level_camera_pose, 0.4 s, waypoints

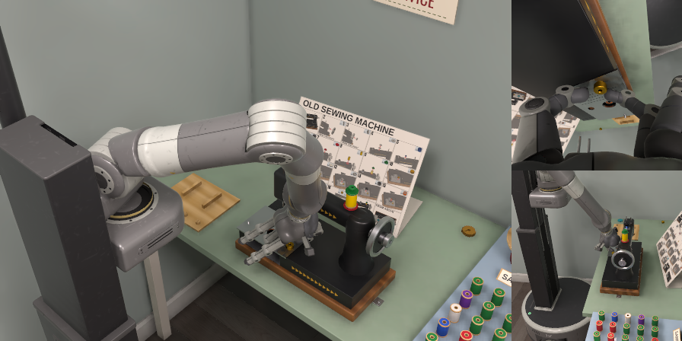R 64 1234 1247, -10 93 36, -96 0 -28, 24, tips 0 -24 157, 30 124 157, 0 23 160, -30 125 157. Base. Camera 1321, -1 62 79, 100 2 0
R516808562490593536404500472024t500500500i500500500m500500500r500500500 B500500500

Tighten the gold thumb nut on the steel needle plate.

R515808559488593536406500466023m500499499
